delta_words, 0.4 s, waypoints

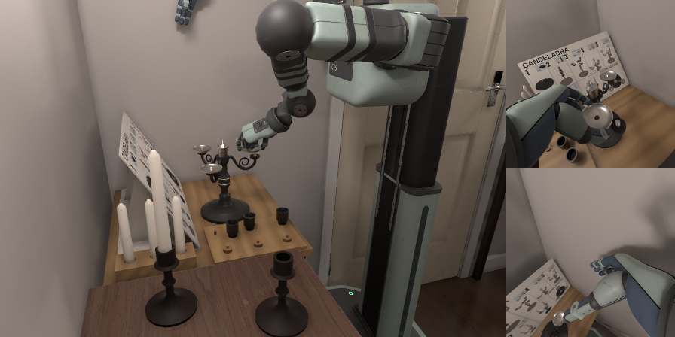R -196 -24 1071, -25 89 -39, -36 28 89, 81, tips 13 -10 103, 18 89 104, 3 90 105, -11 90 102. L -7 312 916, -11 83 54, 98 1 19, 34, tips 13 -7 104, 13 -69 105, 5 -38 52, -9 -36 47. Base. Camera 515, 0 38 93, 100 1 0

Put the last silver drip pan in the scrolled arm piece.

R right 0 tipaway 0 L right 7 down 2 away 25 close 15t501489499i501511499m500500500r500500500 B500500500
